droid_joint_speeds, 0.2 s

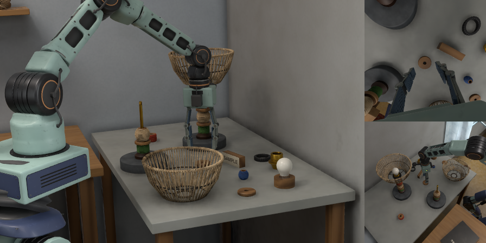R joints -9 50 -31 84 29 54 -51, 590 -119 816, 0 -1 -100, 34 -94 1, 66. Torso joints 296. Base. Camera -962 -1171 1350, 79 57 -24, 58 -81 -4

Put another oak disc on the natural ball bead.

[0.05, 0.15, 0.10, 0.04, 0.06, -0.20, -0.04, 0.52, 0.000, 0.000, 0.000, 0.00]
